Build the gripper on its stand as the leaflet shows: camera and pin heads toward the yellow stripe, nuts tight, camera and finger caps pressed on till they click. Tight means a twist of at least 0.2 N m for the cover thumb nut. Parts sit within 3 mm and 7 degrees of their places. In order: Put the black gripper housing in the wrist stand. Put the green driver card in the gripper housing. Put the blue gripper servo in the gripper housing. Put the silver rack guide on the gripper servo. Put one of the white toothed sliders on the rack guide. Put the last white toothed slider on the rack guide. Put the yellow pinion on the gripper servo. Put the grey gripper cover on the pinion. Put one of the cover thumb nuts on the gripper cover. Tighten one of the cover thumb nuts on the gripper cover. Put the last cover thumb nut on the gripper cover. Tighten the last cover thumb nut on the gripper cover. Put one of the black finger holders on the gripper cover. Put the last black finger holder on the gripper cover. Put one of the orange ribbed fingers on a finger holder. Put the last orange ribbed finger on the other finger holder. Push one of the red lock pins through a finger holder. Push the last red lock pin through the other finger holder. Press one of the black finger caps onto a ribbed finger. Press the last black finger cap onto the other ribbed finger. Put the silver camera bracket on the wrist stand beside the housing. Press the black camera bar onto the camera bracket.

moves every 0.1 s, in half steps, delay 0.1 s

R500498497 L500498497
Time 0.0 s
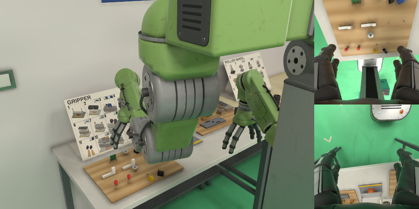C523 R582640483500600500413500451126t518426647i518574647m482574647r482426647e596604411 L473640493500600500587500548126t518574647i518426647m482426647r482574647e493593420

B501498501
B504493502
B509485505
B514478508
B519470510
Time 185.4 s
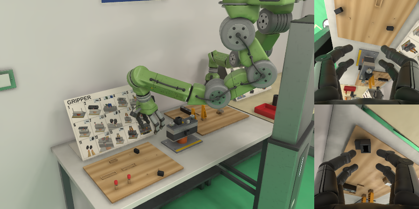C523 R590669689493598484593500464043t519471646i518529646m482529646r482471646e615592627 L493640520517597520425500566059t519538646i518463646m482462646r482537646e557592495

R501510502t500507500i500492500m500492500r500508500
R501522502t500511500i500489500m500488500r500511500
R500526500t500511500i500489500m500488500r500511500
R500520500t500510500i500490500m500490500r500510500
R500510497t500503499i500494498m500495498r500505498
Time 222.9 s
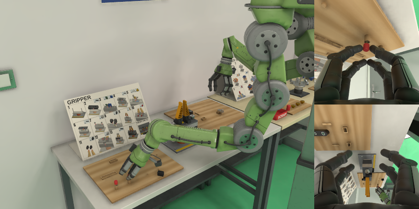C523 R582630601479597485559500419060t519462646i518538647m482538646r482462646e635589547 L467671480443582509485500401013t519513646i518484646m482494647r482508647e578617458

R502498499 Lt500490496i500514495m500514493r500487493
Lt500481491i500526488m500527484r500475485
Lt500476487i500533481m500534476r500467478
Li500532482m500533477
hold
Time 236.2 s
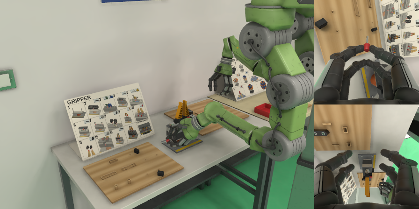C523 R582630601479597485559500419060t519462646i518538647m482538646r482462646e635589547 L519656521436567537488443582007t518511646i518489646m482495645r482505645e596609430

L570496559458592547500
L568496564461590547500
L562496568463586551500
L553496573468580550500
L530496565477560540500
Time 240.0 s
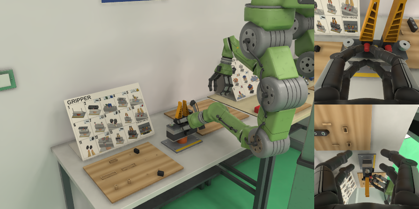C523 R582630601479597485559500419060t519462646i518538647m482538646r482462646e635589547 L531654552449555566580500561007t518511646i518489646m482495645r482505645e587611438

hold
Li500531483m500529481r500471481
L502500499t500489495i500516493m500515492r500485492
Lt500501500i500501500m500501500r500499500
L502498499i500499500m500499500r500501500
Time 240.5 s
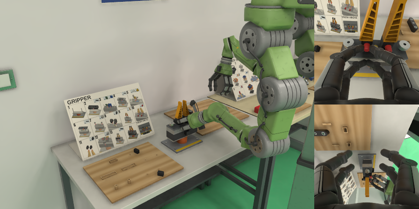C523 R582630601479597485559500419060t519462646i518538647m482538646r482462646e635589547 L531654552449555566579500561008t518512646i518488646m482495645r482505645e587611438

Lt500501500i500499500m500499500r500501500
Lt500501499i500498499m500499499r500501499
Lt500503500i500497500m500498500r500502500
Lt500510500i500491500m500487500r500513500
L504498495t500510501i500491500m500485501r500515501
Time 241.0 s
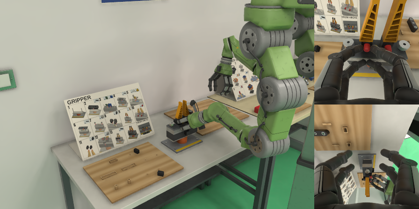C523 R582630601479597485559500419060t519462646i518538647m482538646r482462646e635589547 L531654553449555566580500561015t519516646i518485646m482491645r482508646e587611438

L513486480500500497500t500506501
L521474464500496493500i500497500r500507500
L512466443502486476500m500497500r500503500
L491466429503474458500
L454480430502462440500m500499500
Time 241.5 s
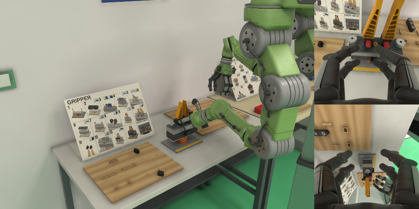C523 R582630601479597485559500419060t519462646i518538647m482538646r482462646e635589547 L533649544452560564575491565031t519524647i518477646m482477646r482523646e591608431

L421498439502452430500
L397518463499440423500
L383534486494430419500
Re500502500 L380542504487422424500e375498633
L381546512482420431500
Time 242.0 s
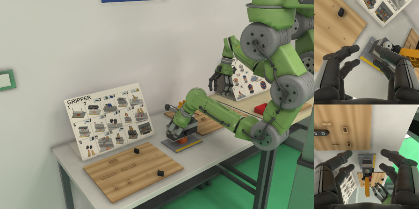C523 R582630601479597485559500419060t519462646i518538647m482538646r482462646e635589547 L511654533473586544517460590031t519524647i518477646m482477646r482523646e581609457

L389548516480420440500
L397548516476424448500
L407544516476430458500
L412542517475438467500
L431540512477452477500
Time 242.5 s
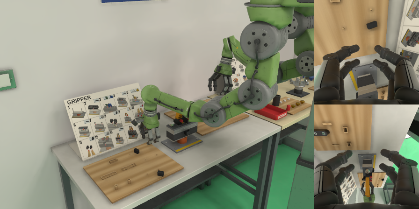C523 R582630601479597485559500419060t519462646i518538647m482538646r482462646e635589547 L485667537499599516443487581031t519524647i518477646m482477646r482523646e544598484

L452534509485466487500
L475526504492482493500
L491510502497494500500
hold
L505498496
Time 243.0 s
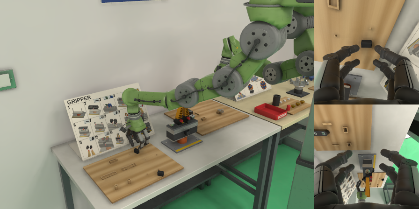C523 R582630601479597485559500419060t519462646i518538647m482538646r482462646e635589546 L476674539507600506426501567031t519524647i518477646m482477646r482523646e532590492

hold
Li500499500r500501500
L500506500t500501499m500499500
L502520499
L503526498501500502500t500501500r500501500
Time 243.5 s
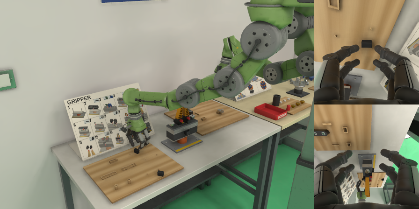C523 R582630601479597485559500419060t519462646i518538647m482538646r482462646e635589547 L476675539506600506426501567032t518524646i518476646m482476646r482524646e532590492

L502522496
L502514496
hold
hold
hold
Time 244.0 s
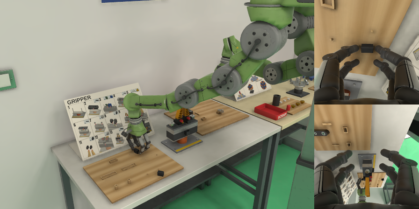C523 R582630601479597485559500419060t519462646i518538647m482538646r482462646e635589547 L476679539506600506426500567033t518525647i518476646m482476646r482525646e532591492

hold
hold
L502496499
hold
L502496499
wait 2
L502498499500502500500t500497500i500503500m500503500r500497500
L503500498t500491500i500508500m500508500r500491500
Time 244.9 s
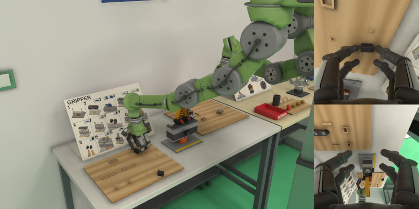C523 R582630601479597485559500419060t519462646i518538647m482538646r482462646e635589547 L476679539506600506426500568033t519525647i518476646m482476646r482525646e532591492

Lt500488500i500511500m500511500r500488500
Lt500496499i500505499m500505499r500495499
Lt500488494i500519492m500517493r500484493
Lt500477488i500534481m500529483r500471483
Lt500471484i500541475m500534478r500466478
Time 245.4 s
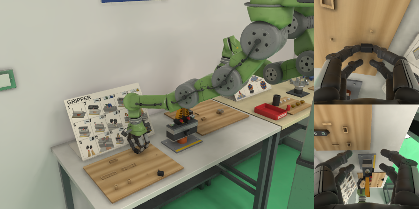C523 R582630601479597485559500419060t519462646i518538647m482538646r482462646e635589547 L476679539506600506427500568020t519518646i518482646m482492643r482508643e532591492

Lm500525483r500474483
Lt500470484i500541475m500527483r500473483
hold
hold
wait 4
L504476499
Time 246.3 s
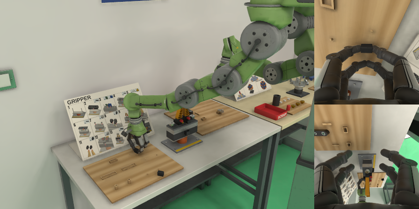C523 R582630601479597485559500419060t519462646i518538647m482538646r482462646e635589547 L476679539506600506427500568018t519516645i518483645m482495641r482505641e532591492

L508450501
L526422511500504500500
L549402521499506498500
L568392534499508498500
L579390538499508498500
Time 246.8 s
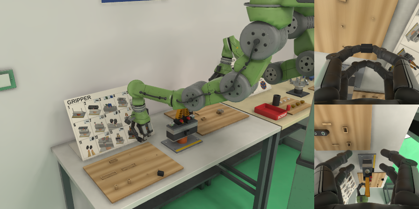C523 R582630601479597485559500419060t519462646i518538647m482538646r482462646e635589547 L484659543505600506429499570018t519516645i518483645m482495641r482505641e541592490

L587392542498510497500
L588396543498510497500
L590398545498510497500
L592398545498510497500
L595402546498510497500
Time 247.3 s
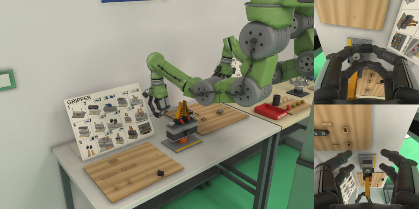C523 R582630601479597485559500419060t519462646i518538647m482538646r482462646e635589547 L507633554506600505435500576018t519516645i518483645m482495641r482505641e551587493

L598406546498510497500
L601414546499510496500
L598428546500508497500
L586458540499506498500
L570486532499504498500
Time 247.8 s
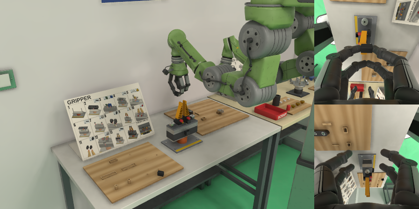C523 R582630601479597485559500419060t519462646i518538647m482538646r482462646e635589547 L531614566507600504440501580018t519516645i518483645m482495641r482505641e560577498

L542514518
L520528507500502497500
L506524498
hold
R500498497
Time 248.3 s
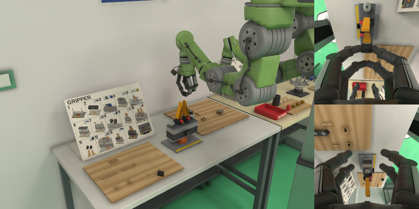C523 R582630601479597485559500419060t519462646i518538647m482538646r482462646e635589547 L537618568509600503442502581018t519516645i518483645m482495641r482505641e562580499

hold
L502500499
L502504499
L500508497
L500510497
L500512497
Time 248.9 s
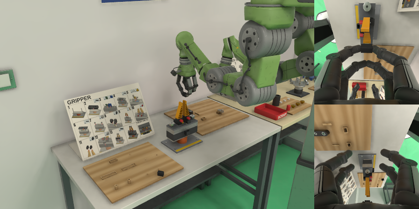C523 R582630601479597485559500419060t519462646i518538647m482538646r482462646e635589547 L537619568509600503442502581018t519516645i518483645m482495641r482505641e562581499

L500510497
L502510496e500504497
L500510497e500502497
L500510497e500502497
L499512496501500502500e499506498
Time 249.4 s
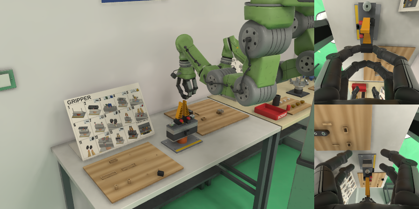C523 R582630601479597485559500419060t519462646i518538647m482538646r482462646e635589547 L537622568509600503442502581018t519516645i518483645m482495641r482505641e562582499

L500510497e500506497
L502512496
L502510496
L502512496
L500510497
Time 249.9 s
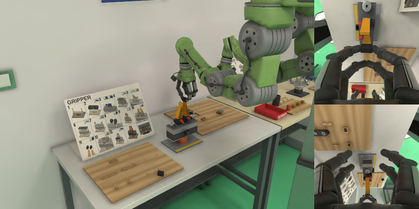C523 R582630601479597485559500419060t519462646i518538647m482538646r482462646e635589547 L537625568508600504442501581018t519517645i518482646m482495641r482505641e562584498

L500510497
L500510497
L500512497
L500512497
L502516496
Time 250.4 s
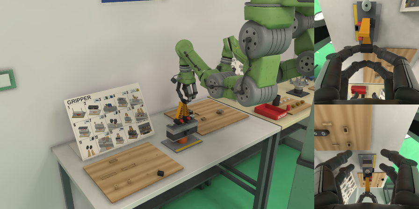C523 R582630601479597485559500419060t519462646i518538647m482538646r482462646e635589547 L536628568508600504442501581018t519516645i518482645m482495641r482505641e562585498

L502520496
L502520496
hold
hold
L506506491
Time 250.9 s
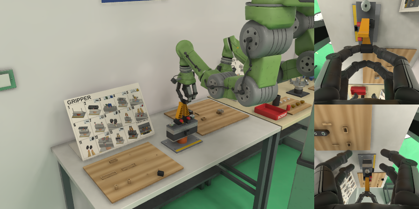C523 R582630601479597485559500419060t519462646i518538647m482538646r482462646e634589547 L536628569507600504442500581018t519516645i518482645m482495641r482505641e562585498

L510498487500500500500
L507496490
hold
L500500497
L500500500
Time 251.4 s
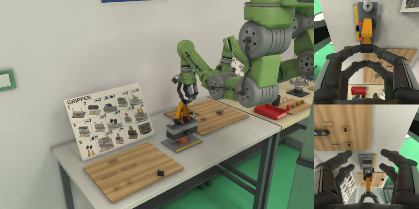C523 R582630601479597485559500419060t519462646i518538647m482538646r482462646e635589547 L537628567507600504442500581018t519517645i518482646m482495641r482505641e563586496

hold
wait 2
L500500497
hold
L499502496
hold
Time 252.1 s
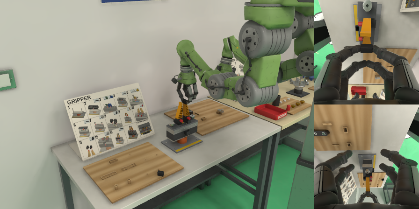C523 R582630601479597485559500419060t519462646i518538647m482538646r482462646e635589547 L537628568507600504442500581018t519517645i518482646m482495641r482505641e563586497

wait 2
Lt500484493i500524490m500514492r500485492
L500500497t500501500i500501500m500501500r500499500
Li500499500m500499500r500501500
Lt500501500i500499500m500499500r500501500
Lt500501500i500499500m500499500r500501500
Lt500502500i500498500m500498500r500502500
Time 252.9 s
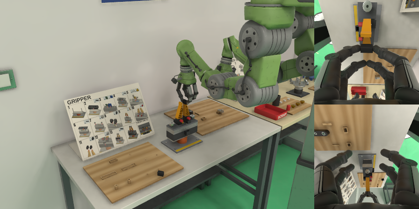C523 R582630601479597485559500419060t519462646i518538647m482538646r482462646e635589547 L537628568507600504442501581024t519520646i518480646m482492642r482508642e563585497

Lt500509500i500491500m500486502r500514502
L500494497t500512500i500489500m500481503r500519503
L500478497t500508500i500493500m500483503r500517503
L500460493t500502500m500489502r500511502
L493456478503496500500
L482464456503492500500m500497501r500503501
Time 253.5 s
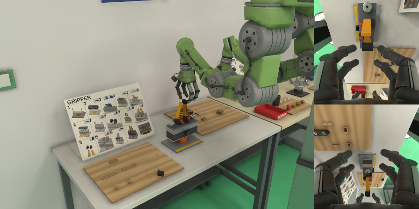C523 R582630601479597485559500419060t519462646i518538647m482538646r482462646e635589547 L537623567507600505442500581044t519530646i518470646m482473646r482527646e563583496

L467484424503488498500m500498501
L455504398503484498500
Re498502501 L449524383505480496500r500501500e513516415
L447534377505478496500
L447544377505476496500
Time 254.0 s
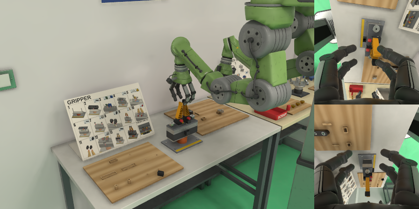C523 R582630601479596485559500419060t519462646i518538647m482538646r482462646e635589547 L526623545507599510431498572043t519530646i518470646m482470647r482530647e565586477

L446552380505476496500
L450560385505474496500
L451570389505474496500
L454582397504474495500
L457592404504476495500
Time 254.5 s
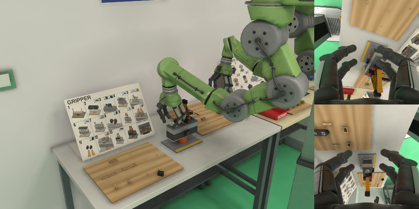C523 R582630601479596485559500419060t519462646i518538647m482538646r482462646e634589547 L513638516508598518417497555043t519530646i518470646m482470647r482530647e571595463

L463600415505476496500
L467608424505478496500
L475604441505480496500
L482594456503484498500
L489574473502488499500
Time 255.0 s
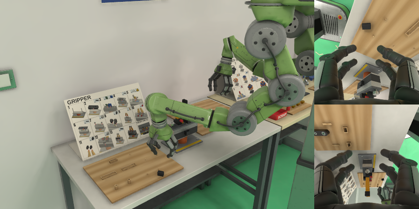C523 R582630601479597485559500419060t519462646i518538647m482538646r482462646e635589547 L504663498510597524408500538043t519530646i518470646m482470647r482530647e572604460

L496554485
L501528494
L502508499500498503500
hold
hold
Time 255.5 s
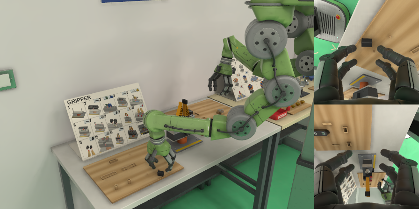C523 R582630601479597485559500419060t519462646i518538647m482538646r482462646e635589547 L503673495509597525406500534043t519530646i518470646m482470647r482530647e572606460

hold
hold
L500500500
hold
L501498502
hold
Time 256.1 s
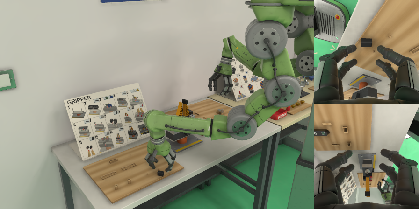C523 R582630601479597485559500419060t519462646i518538647m482538646r482462646e634589547 L503673495509597524406500534043t519530646i518470646m482470647r482530647e572606460

L502498499
hold
L502506499t500496500i500505500m500506500r500495500
L503518498t500490500i500511500m500511500r500489500
L503526498500502500500t500489500i500511500m500512500r500488500
L503524498t500489500i500511500m500512500r500488500
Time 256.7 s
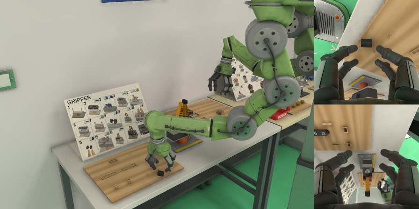C523 R582630601479597485559500419060t519462646i518538647m482538646r482462646e634589547 L503675495509597524406500534030t519523646i518477646m482477647r482523647e571606460

L502516499t500498500i500504499m500505499r500496499
Lt500489496i500518493m500517493r500483493
Lt500479489i500533483m500530483r500470483
Lt500471484i500541475m500535476r500465477
Li500539476m500526482r500474483
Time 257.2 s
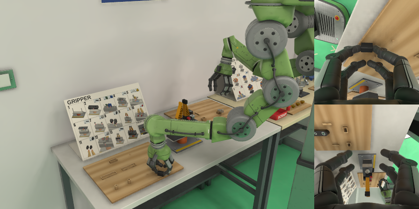C523 R582630601479597485559500419060t519462646i518538647m482538646r482462646e634589547 L503678495509597524406500535019t518517646i518483646m482495641r482506641e571607460

Lt500471484i500541475m500528482r500472482
Lt500471485r500473483
hold
L502500499
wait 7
L504480505500494500500
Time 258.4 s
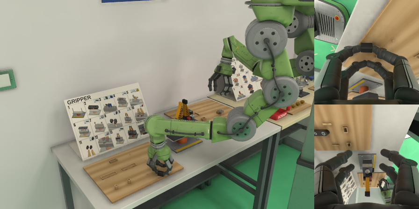C523 R582630601479597485559500419060t519462646i518538647m482538646r482462646e634589547 L503678495509597524406500535018t518516645i518483645m482496641r482505641e571607460

L507456512497486500500
L513432538492460496500
L523418563487432492500
L529406581482410493500
L532404589482396493500
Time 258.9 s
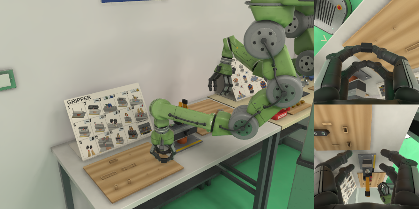C523 R582630601479597485559500419060t519462646i518538647m482538646r482462646e634589547 L507661506502598518400504491018t519516645i518483645m482496641r482505641e574605460

L533408590485390497500
L531410590487388500500
L531412587491390502500
L530412585494388505500
L531412587496388508500
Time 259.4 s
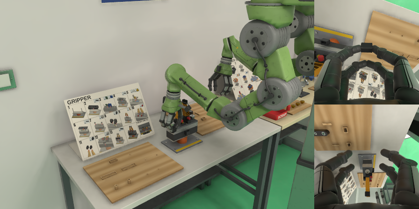C523 R582630601479597485559500419060t519462646i518538647m482538646r482462646e634589547 L515639528490599504452498412018t519516645i518483645m482496641r482505641e569600471

L531410590498388511500
L532412591501392514500
L533416590503400518500
L532430581503418518500
L525454566502438513500
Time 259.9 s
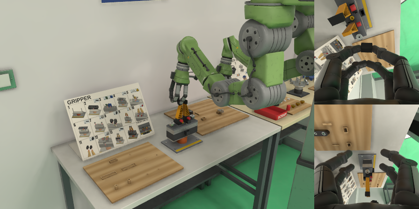C523 R582630601479597485559500419060t519462646i518538647m482538646r482462646e635589547 L523618551479597490540499408018t519516645i518483645m482496641r482505641e565585492

L516486543504460509500
L509510521504476505500
L504516505502488503500
hold
hold
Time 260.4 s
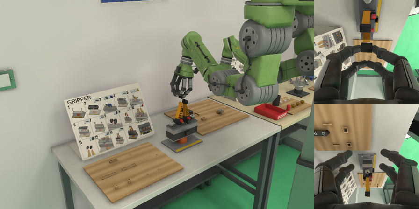C523 R582630601479597485559500419060t519462646i518538647m482538646r482462646e635589547 L525618558477596486559503419018t519516645i518483645m482496641r482505641e565583498

hold
hold
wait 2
L499498496
hold
hold
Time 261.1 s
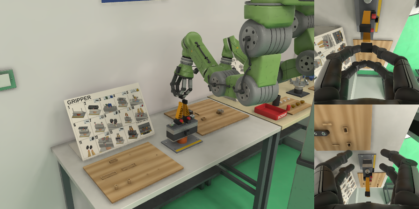C523 R582630601479597485559500419060t519462646i518538647m482538646r482462646e635589547 L525617558477596487559503419018t519516645i518483645m482496641r482505641e565583498

hold
L500502497
L500506497
L500510497
L500512497
L500510497501500502500
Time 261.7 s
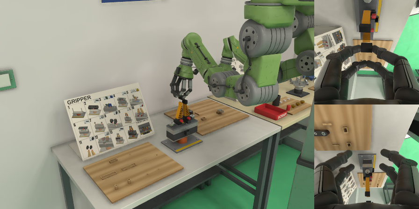C523 R582630601479597485559500419060t519462646i518538647m482538646r482462646e635589547 L525619558477596487559503419018t519516645i518483645m482496641r482505641e565585498

L500510497
L500510497
L500512497
L500510497500500503500
L500510497
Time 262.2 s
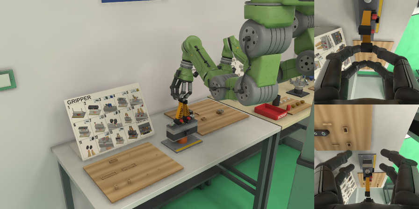C523 R582630601479597485559500419060t519462646i518538647m482538646r482462646e635589547 L525622558476596487559503419018t519517645i518483645m482496641r482505641e565588498

L500510497
L500512497
L500510497
L500512497
L500510497
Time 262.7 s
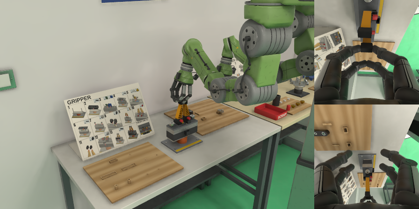C523 R582630601479597485559500419060t519462646i518538647m482538646r482462646e635589547 L525625558475596487559504419018t519517645i518482646m482496641r482505641e566590498

L500512497
L500510497
L500514497
L499520496
L499522496499500498500
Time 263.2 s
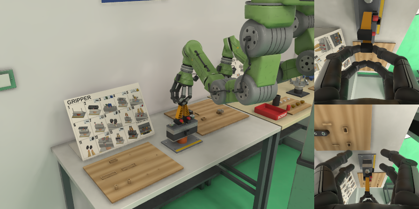C523 R582630601479596485559500419060t519462646i518538647m482538646r482462646e635589547 L525627558475596487559505419018t518517645i518482645m482496641r482505641e566592498

Le503488488
hold
Le506490488
hold
L499518496
L496508498498500501500
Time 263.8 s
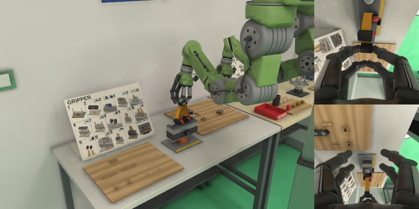C523 R582630601479596485559500419060t519462646i518538647m482538646r482462646e634589547 L525627558476596488558504419018t518516645i518482645m482496641r482505641e565591498

L496498501500500500500
L496498501
hold
L504502495
L506502491
